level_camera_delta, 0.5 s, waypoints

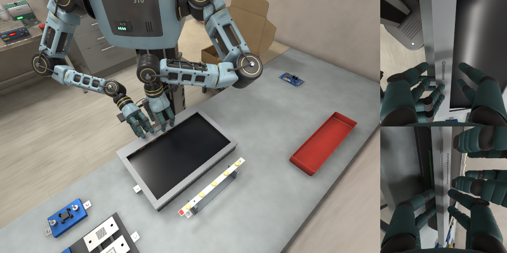R -185 587 461, 58 42 -69, 27 -91 -32, 20, tips 19 -21 131, 19 16 130, -19 16 130, -19 -21 131. L -125 549 493, 3 100 -4, 64 -5 -77, 54, tips 19 35 131, 19 -35 131, -19 -35 131, -19 35 131. Base. Camera 645, -3 76 64, 100 3 0

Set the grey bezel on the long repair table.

R500501499500500500503t500499500i500503501m500503501r500501500 L501510500501500501501t500500500i500499500m500500500r500500500 B500500500
